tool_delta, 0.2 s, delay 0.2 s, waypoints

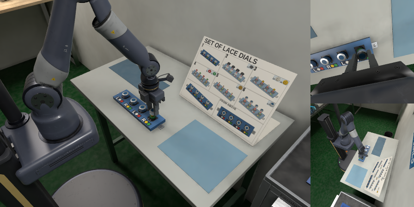R -50 643 700, 0 100 1, 65 1 -76, 32. Base. Camera 710, -4 65 76, 100 6 0

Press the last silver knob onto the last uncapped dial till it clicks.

R498491503500500499498 B501500500
